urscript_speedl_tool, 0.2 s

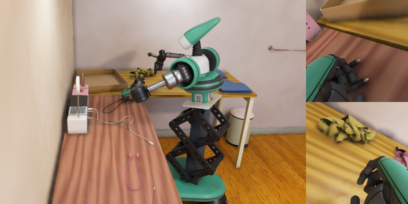R 66 762 2476, -17 99 0, -2 0 100, 12, tips 17 28 106, 18 66 108, 6 44 74, -10 40 66, -21 39 59. L -129 898 2143, 7 98 17, 94 0 -34, 12, tips 17 -28 106, 18 -66 108, 6 -43 74, -10 -40 66, -21 -39 60. Base. Camera 893, 3 38 92, 100 -7 0

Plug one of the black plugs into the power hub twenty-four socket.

speedl(in_tool([0.000, 0.000, 0.000, 0.00, 0.00, 0.00]), a=5) # right
rq_move(225) # right
set_thumb([0.000, 0.000, 0.000]) # right
set_index([0.000, 0.000, 0.000]) # right
set_middle([0.000, 0.000, 0.000]) # right
set_ring([0.000, 0.000, 0.000]) # right
set_little([0.000, 0.000, 0.000]) # right
speedl(in_tool([0.000, 0.000, 0.000, 0.00, 0.00, 0.00]), a=5) # left
rq_move(240) # left
set_thumb([0.000, -0.026, 0.000]) # left
set_index([0.000, 0.025, -0.001]) # left
set_middle([0.000, 0.000, 0.000]) # left
set_ring([0.000, 0.000, 0.000]) # left
set_little([0.000, 0.000, 0.000]) # left
set_base([0.000, 0.000, 0.00])
